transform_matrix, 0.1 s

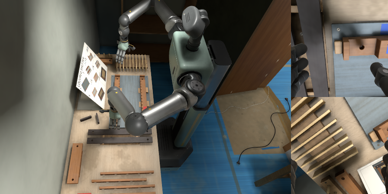R 420 -365 155, -1 0 -100, 50 87 0, 126, tips 0 -75 145, 23 74 147, 0 74 147, -23 74 147. L 467 174 92, 0 -5 -100, -9 -99 5, 95, tips 0 57 145, 23 -55 147, 0 -55 147, -23 -55 147. Base. Camera 414 855 1289, -10 -58 -81, -99 5 9
right matrix: -0.867 0.499 -0.011 0.420 0.499 0.867 0.001 -0.365 0.010 -0.004 -1.000 0.155; gripper: 0.126; thumb: 0.000 -0.075 0.145; index: 0.023 0.074 0.147; middle: 0.000 0.074 0.147; ring: -0.023 0.074 0.147
left matrix: 0.995 -0.095 -0.004 0.467 -0.095 -0.994 -0.051 0.174 0.001 0.051 -0.999 0.092; gripper: 0.095; thumb: 0.000 0.057 0.145; index: 0.023 -0.055 0.147; middle: 0.000 -0.055 0.147; ring: -0.023 -0.055 0.147
base: 0.000 0.000 0.000

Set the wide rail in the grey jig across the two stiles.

left matrix: 0.990 0.141 0.011 0.498 0.141 -0.988 -0.062 0.213 0.002 0.063 -0.998 0.091
